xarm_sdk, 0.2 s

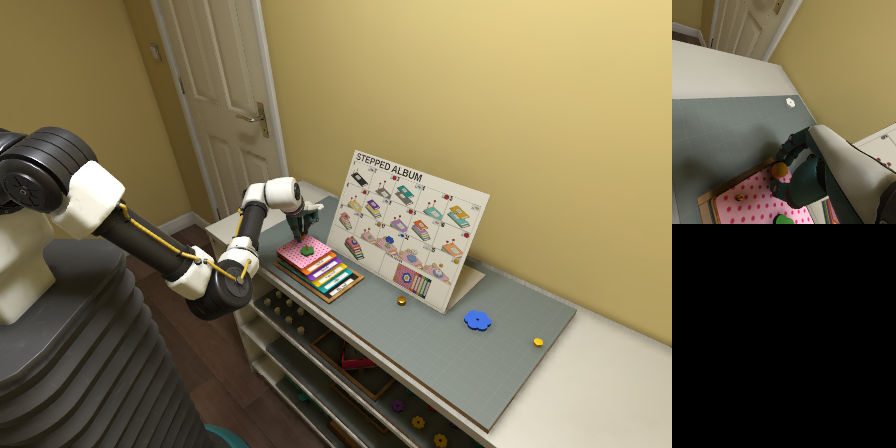R 475 -410 886, -1 -1 -100, 100 -10 -1, 26, tips 15 26 125, 24 68 126, 7 67 125, -10 40 66, -21 39 59. Base. Camera -468 -675 1558, 82 14 -56, 11 -99 -8
arm.set_servo_cartesian([475.0, -410.3, 885.8, -179.7, 0.7, 84.4])
arm.set_gripper_position(232)
arm.move_thumb(15.1, 26.3, 124.8)
arm.move_index(24.1, 67.5, 125.7)
arm.move_middle(6.6, 67.4, 125.5)
arm.move_ring(-10.1, 40.0, 65.7)
arm.move_little(-21.3, 39.1, 58.6)
base.move(0.0, 0.0, 0.0)

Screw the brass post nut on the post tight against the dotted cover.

arm.set_servo_cartesian([475.7, -410.8, 886.6, -179.6, 0.1, 107.4])
arm.move_thumb(15.2, 26.4, 124.8)
arm.move_index(24.0, 67.5, 125.8)
arm.move_middle(6.6, 67.5, 125.4)
arm.move_ring(-10.3, 40.7, 65.5)
arm.move_little(-21.1, 39.1, 59.2)
base.move(0.1, 0.1, 0.0)
